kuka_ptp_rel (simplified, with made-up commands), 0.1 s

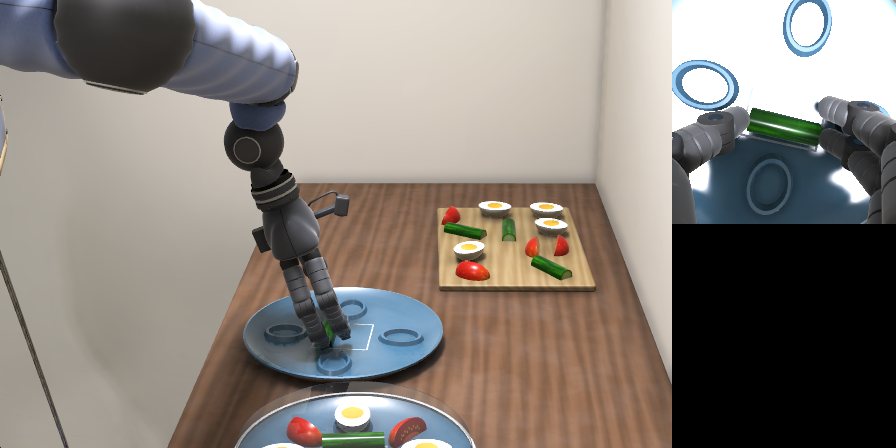R joints 99 61 -118 132 -71 -30 -102, 607 -368 884, 32 -11 -94, -18 -98 6, 59, tips 0 -41 177, 15 38 178, -15 42 178. Torso joints 730. Base. Camera 368 -1653 1529, 18 91 -36, 98 -20 -3

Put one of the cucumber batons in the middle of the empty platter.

GRIP(43.8)
SET_thumb({thumb_x 0.0, thumb_y -1.6, thumb_z -0.1})
SET_middle({middle_x 0.0, middle_y 3.3, middle_z -0.1})
